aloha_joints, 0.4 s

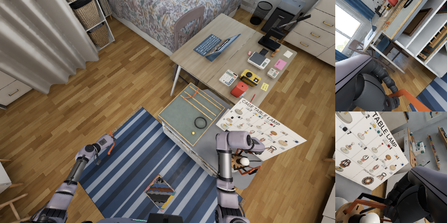R joints -8 5 109 -43 -102 44, 302 -423 296, -42 -24 -87, 47 -88 2, 0, tips 15 39 123, 21 53 125, 5 53 124, -12 43 56, -28 40 51. L joints -20 31 81 84 -31 -89, 314 417 67, 25 9 -96, -72 68 -12, 0, tips 15 -36 124, 21 -56 125, 5 -45 63, -12 -43 56, -28 -41 50. Torso joints 639. Base. Head 5 69. Camera 216 5 1006, 36 3 -93, 9 -100 0
[-0.350, 0.547, 1.407, 1.459, -0.546, -1.555, 0.00, 0.015, -0.036, 0.124, 0.021, -0.056, 0.125, 0.005, -0.045, 0.063, -0.012, -0.043, 0.056, -0.028, -0.041, 0.050, -0.138, 0.088, 1.902, -0.742, -1.778, 0.764, 0.00, 0.015, 0.039, 0.123, 0.021, 0.053, 0.125, 0.005, 0.053, 0.124, -0.012, 0.043, 0.056, -0.028, 0.040, 0.051, 0.639, 0.000, 0.000, 0.000, 0.089, 1.199]

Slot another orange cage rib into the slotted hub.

[-0.350, 0.547, 1.408, 1.457, -0.545, -1.554, 0.00, 0.018, -0.047, 0.120, 0.020, -0.045, 0.120, 0.005, -0.045, 0.063, -0.012, -0.043, 0.056, -0.028, -0.041, 0.050, -0.174, 0.100, 1.902, -0.727, -1.752, 0.792, 0.00, 0.019, 0.062, 0.113, 0.020, 0.037, 0.118, 0.005, 0.043, 0.119, -0.012, 0.043, 0.056, -0.028, 0.041, 0.051, 0.639, 0.000, 0.000, 0.000, 0.089, 1.199]
